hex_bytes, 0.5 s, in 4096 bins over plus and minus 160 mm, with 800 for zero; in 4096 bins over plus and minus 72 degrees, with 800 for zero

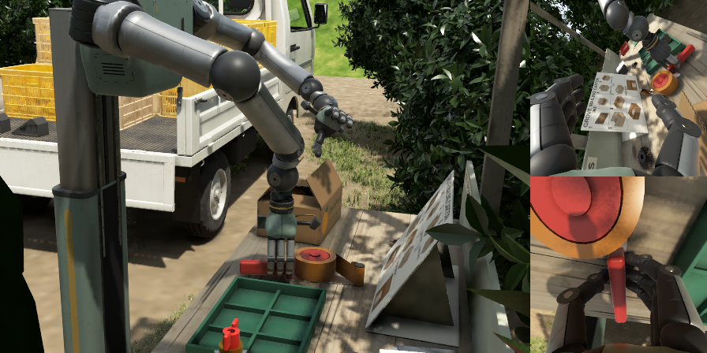R 53 647 1424, 0 100 0, 2 0 -100, 20, tips 0 -21 145, 23 18 146, 0 16 147, -23 17 147. L 191 372 1686, -3 19 -98, -51 84 18, 99, tips 0 59 145, 23 -58 146, 0 -58 147, -23 -58 146. Base. Camera 683, 1 28 96, 100 -3 0

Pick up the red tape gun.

7FD8007D88267E77FDFC980093477080075D7CB8007817CD8007607C480080080080080080034D800800800800800800800800800800800800800800800
